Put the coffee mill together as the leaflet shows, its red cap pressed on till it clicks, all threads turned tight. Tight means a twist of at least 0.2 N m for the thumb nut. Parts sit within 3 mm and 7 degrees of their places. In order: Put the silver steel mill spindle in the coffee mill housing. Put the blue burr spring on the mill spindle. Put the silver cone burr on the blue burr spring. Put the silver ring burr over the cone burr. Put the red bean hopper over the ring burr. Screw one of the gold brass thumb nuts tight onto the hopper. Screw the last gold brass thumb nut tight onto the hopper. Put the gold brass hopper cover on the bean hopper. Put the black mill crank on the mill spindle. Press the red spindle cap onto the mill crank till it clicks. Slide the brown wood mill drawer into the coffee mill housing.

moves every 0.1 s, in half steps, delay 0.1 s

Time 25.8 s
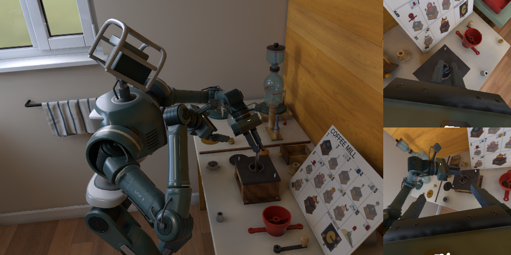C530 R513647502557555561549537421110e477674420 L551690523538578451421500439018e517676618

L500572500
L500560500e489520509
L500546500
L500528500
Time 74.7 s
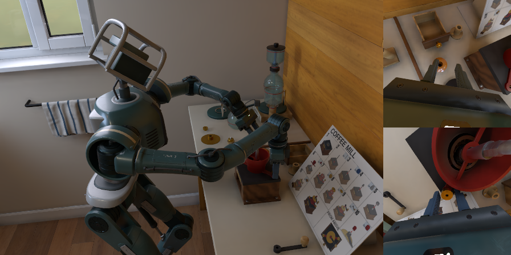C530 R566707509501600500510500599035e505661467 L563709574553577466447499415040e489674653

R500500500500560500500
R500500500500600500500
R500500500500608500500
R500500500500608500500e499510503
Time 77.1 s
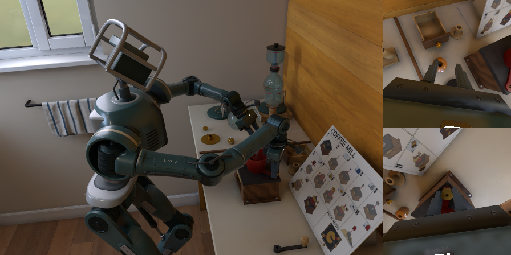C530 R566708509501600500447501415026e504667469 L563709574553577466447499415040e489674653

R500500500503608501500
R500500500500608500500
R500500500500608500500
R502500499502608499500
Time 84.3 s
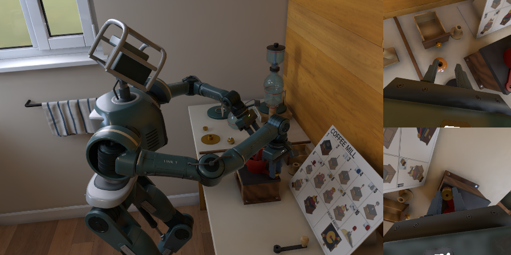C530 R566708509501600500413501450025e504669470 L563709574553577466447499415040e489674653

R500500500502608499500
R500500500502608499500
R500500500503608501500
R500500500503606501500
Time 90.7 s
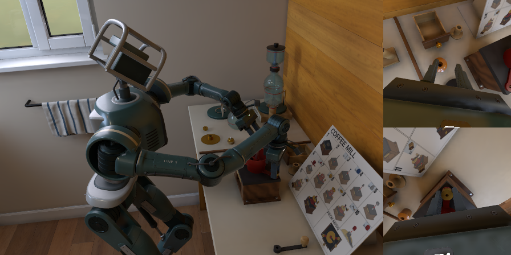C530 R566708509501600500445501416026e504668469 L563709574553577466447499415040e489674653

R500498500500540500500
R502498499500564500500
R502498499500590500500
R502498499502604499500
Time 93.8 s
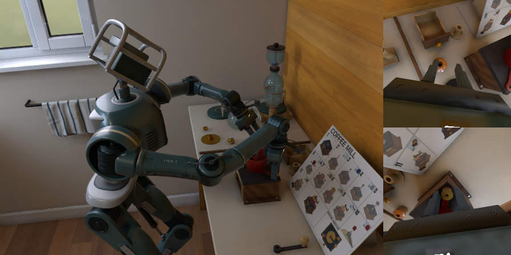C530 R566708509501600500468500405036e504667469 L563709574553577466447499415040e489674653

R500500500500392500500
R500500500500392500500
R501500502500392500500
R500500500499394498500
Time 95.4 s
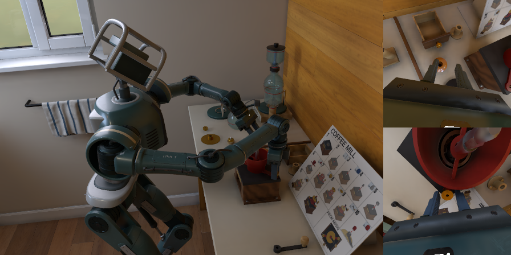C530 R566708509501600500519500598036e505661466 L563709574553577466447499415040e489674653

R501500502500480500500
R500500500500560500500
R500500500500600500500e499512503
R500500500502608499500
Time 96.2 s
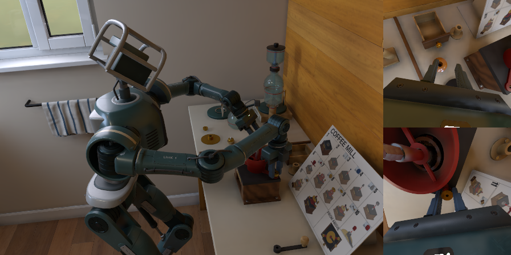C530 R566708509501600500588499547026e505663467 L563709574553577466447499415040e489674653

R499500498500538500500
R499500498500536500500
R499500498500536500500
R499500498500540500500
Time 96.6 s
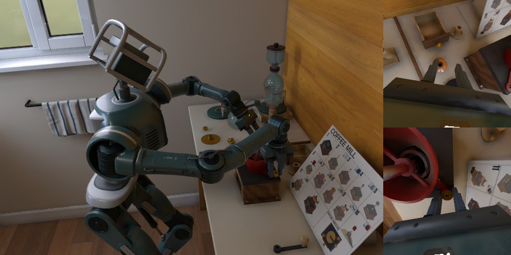C530 R566708509501600500599499516026e505663467 L563709574553577466447499415040e489674653

R499500498500564500500
R499500498500590500500
R499500498500604500500
R499500498500602500500e499510503
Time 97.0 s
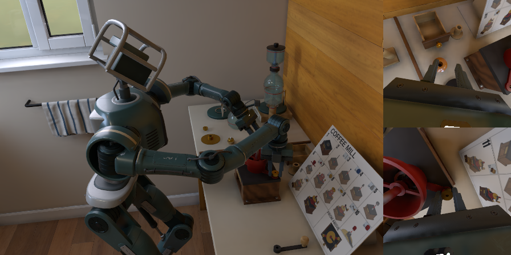C530 R566708509501600500595499467026e504663467 L563709574553577466447499415040e489674653

R499500498500578500500
R499500498500552500500
R499500498500540500500
R499500498500536500500
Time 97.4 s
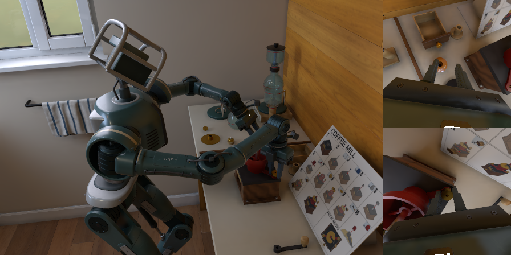C530 R567708509501600500563499422026e504665468 L563709574553577466447499415040e489674653

R499500498500536500500
R499500498500540500500
R499500498500564500500
R500500500501590502500
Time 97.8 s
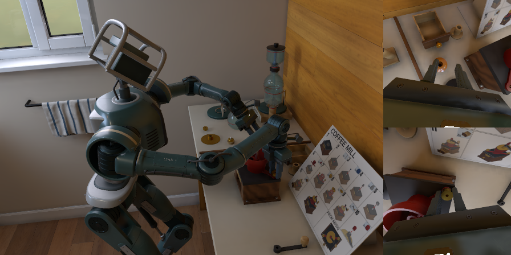C530 R567708509501600500540499408026e504665468 L563709574553577466447499415040e489674653

R500500500501604502500
R500500500502602499500e500514504
R500500500502578499500
R500498500500552500500
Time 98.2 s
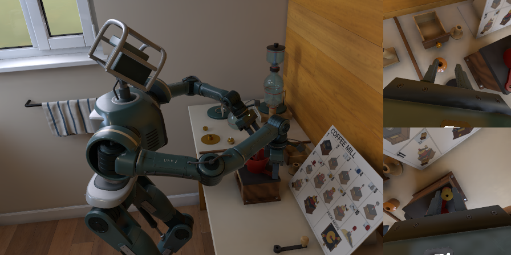C530 R567708509501600500470500405026e504667469 L563709574553577466447499415040e489674653

R500498500500540500500
R500498500500536500500
R500498500500534500500
R500500500502540499500
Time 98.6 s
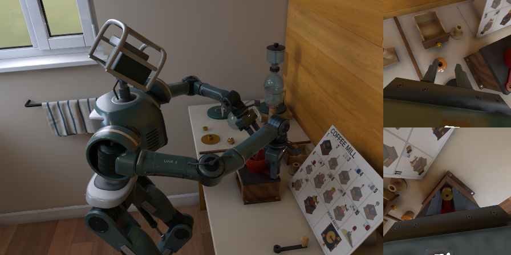C530 R567708509501600500440500420026e504668469 L563709574553577466447499415040e489674653

R500500500502566499500
R500500500502588499500
R500500500501576502500
R500500500500468500500
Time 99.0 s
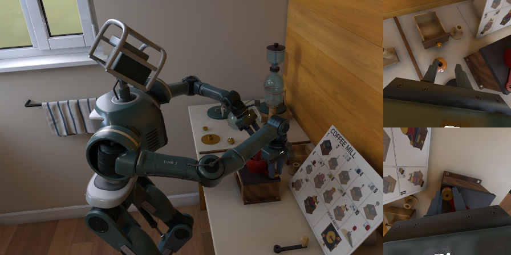C530 R566708509501600500409501459027e504669470 L563709574553577466447499415040e489674653

hold
hold
hold
hold
R500500500500514500500
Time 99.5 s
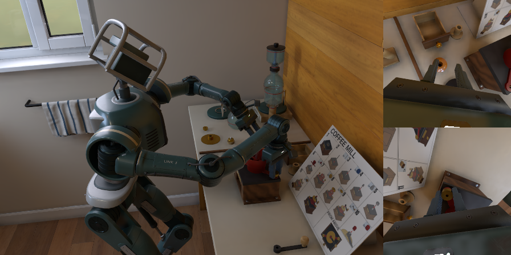C530 R566708509501600500422501437026e504668469 L563709574553577466447499415040e489674653

R500500500500526500500
R500500500500528500500
R500500500500526500500
hold
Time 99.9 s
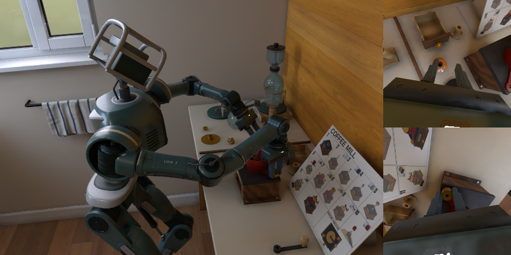C530 R566708509501600500414501448026e504668469 L563709574553577466447499415040e489674653

hold
hold
R500500500500508500500
R500500500502514499500
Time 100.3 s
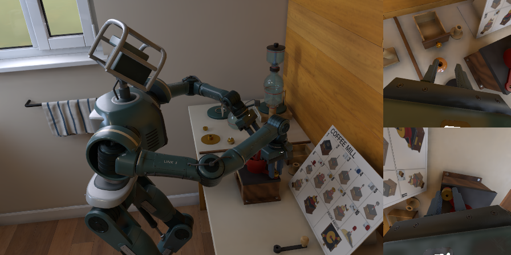C530 R566708509501600500411501454026e504669470 L563709574553577466447499415040e489674653

R500500500502516499500
R500500500500512500500
R500500500500508500500
hold
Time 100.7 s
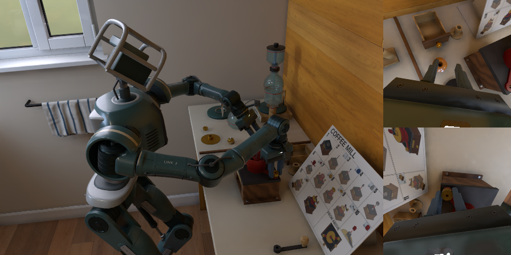C530 R566708509501600500408501462026e504669469 L563709574553577466447499415040e489674653

hold
R500500500500512500500
R500500500500522500500
R500500500500522500500
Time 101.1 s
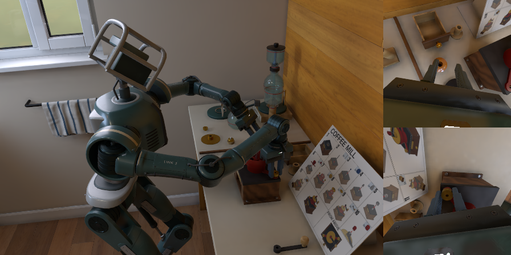C530 R566708509501600500406501466026e504669469 L563709574553577466447499415040e489674653

R500500500500518500500
R500500500500512500500
hold
hold
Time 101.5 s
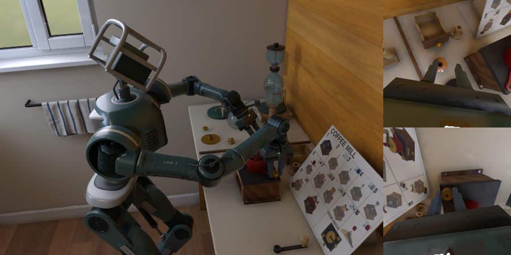C530 R566708509501600500402501479026e504669470 L563709574553577466447499415040e489674653

R500500500500514500500
R500500500500528500500
R500500500500530500500
R500500500500522500500
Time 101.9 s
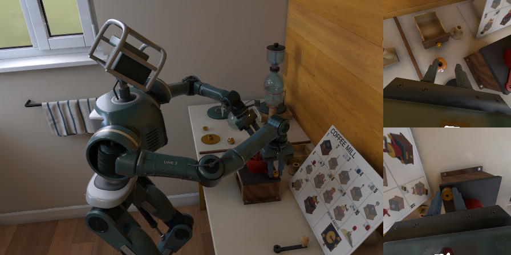C530 R566708509501600500401501489026e504669470 L563709574553577466447499415040e489674653

R500500500502514499500
hold
hold
R502498499500502500517
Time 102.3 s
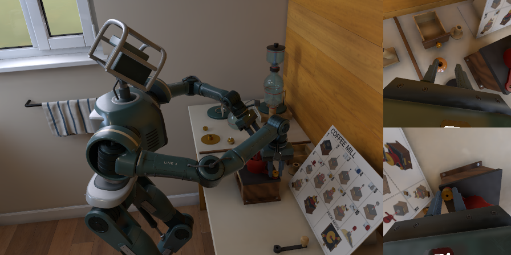C530 R566708509501600500400501499026e504670470 L563709574553577466447499415040e489674653

hold
hold
hold
hold
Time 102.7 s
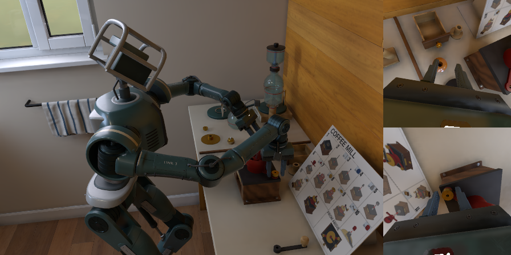C530 R567708509501600500400501500043e504669470 L563709574553577466447499415040e489674653

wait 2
Le501492502
Le503478503
Le504468505
Le504466505
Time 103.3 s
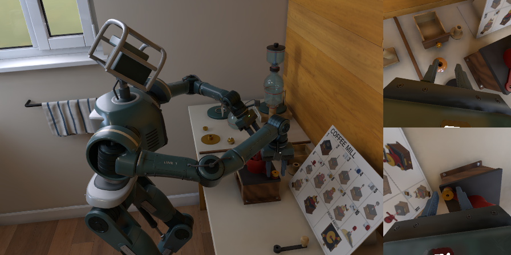C530 R567708509501600500400501500043e504669470 L563709574553577466447499415040e489670653

Le502468506
Le505464502
R500498500 Le503466503
Le504468500
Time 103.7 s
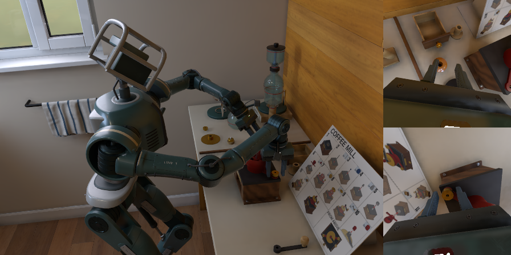C530 R567708509501600500400501500043e504670470 L563709574553577466447499415040e490664654

L500500500e503474501
Le503474501
Le506468500
Re500502500 Le506468498
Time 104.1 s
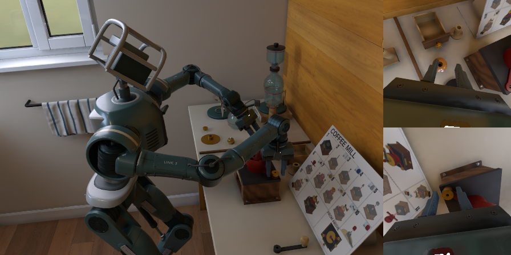C530 R567708509501600500400501500043e504669470 L563709574553577466447499415040e490658654

Le503470497
hold
L500498500
hold
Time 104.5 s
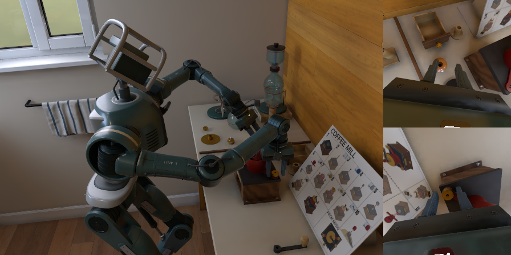C530 R567708509501600500400501500043e504669470 L563709574553577466447499415040e491652654

hold
hold
R500478500498498501500 L484500519502494506504
R499458496497492499500 L464500545504488511500
R497456488492476497500 L447500567508480514500
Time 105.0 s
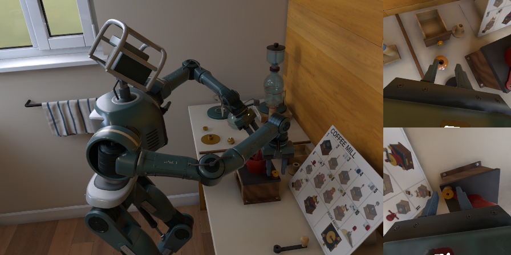C530 R567705509501600500400501499043e504668470 L561709577552579468450498414040e490653654

R498470475485458495500 L435500580510476520500
R499486466481444495500 L431502586509474522500
R500498463478438494500e497488467 L428506589509474522500
R500504463477436492500 L426510590510474524500
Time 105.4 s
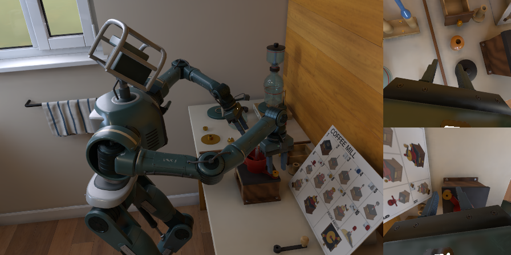C530 R566700503507599490406503466043e504664467 L547709594545588482466498406044e477654661

R502506462480436489500 L426510590508474525500
R503508464482436488500 L426510588505472524500
R502510467483436485500 L425512586503472525500
R503510469486436482500 L425512586504474526500e419522509
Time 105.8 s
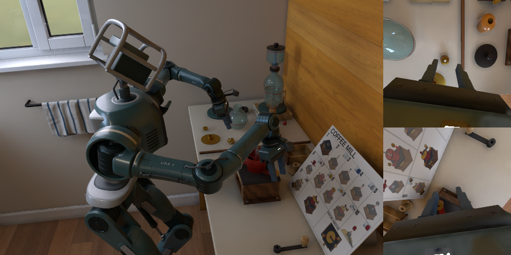C530 R567701496522596482433501426043e502664457 L531711613532595494485499401044e460657666

R503510471488436481500 L425512586504474526500e423526503
R503510471491436482500 L427514586502474525500
R504512473493436481500e459520430 L427516586499474524500
R503512475496436478500e453530432 L427520586499472524500
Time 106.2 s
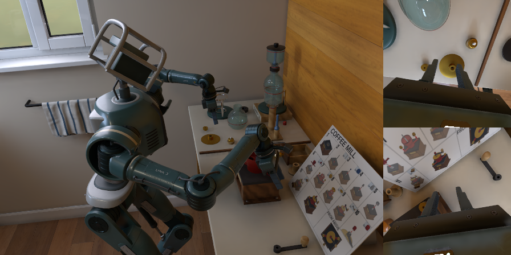C530 R568703489543590489475501403043e496666442 L515714631515599499504499400044e443661667

R501514476500436478500e446528431 L433524579499474524500
R501516476502436478500 L459536558499482518500
R502516478503438480500 L486544536499490509500
R500514483504448483500 L500534517501496504500
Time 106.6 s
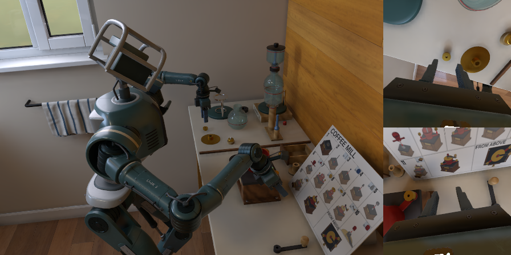C530 R568706484557581513522500402043e485672427 L504720645500600499520499402044e431663665

R498512486503462486500 L502516506
R499506492501478491500
L502500499500500500500
hold
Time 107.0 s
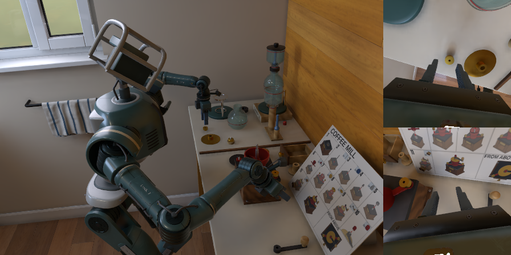C530 R568708482558576528544498410043e477675420 L504723647499600499521500402044e432662665

hold
L500500500
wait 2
L500520496
L501538491
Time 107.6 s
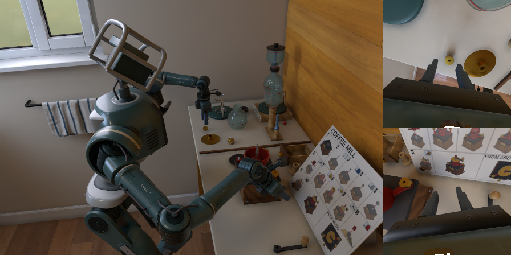C530 R568708482558576527544498410043e477675420 L504724647499600499521499402044e432662665

L499544492
L500540494e509504501
L499526498
L502512499
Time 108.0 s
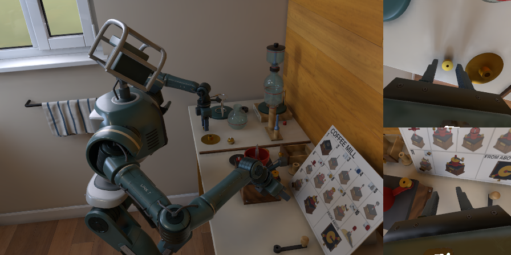C530 R568708482558576527544498410043e477674420 L504733645499600499521499402044e434662666

L500504500
hold
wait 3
L500500500500498500473
hold
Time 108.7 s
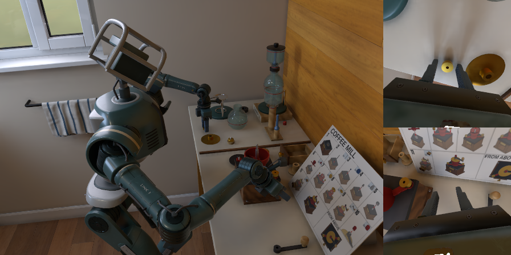C530 R568708482558577527544498410043e477674420 L504734645499600499521499402044e434662666

L500500500500500500500
hold
hold
hold
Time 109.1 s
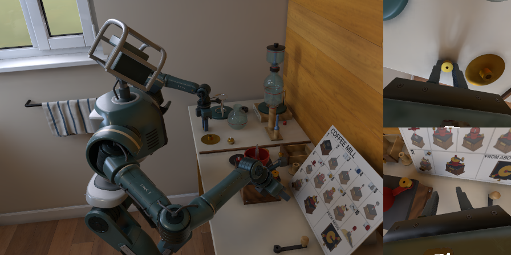C530 R568708482558577527544498410043e477674420 L504734645499600499522499402026e434662666

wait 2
L501478497
L503454490
L508446471500496500500
L514448449500492500500
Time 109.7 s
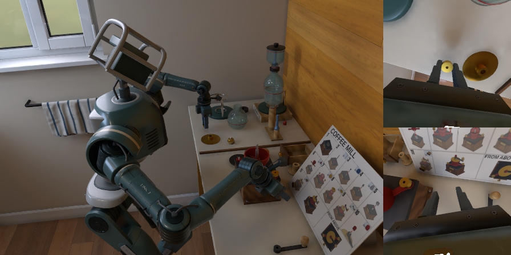C530 R568708482558576527544498410043e477674420 L505727643499600499522499403026e434662666

L520456425501490502500e551496508
L524462409501488502500e571498506
L525466402500486500500
L527466401500486500500
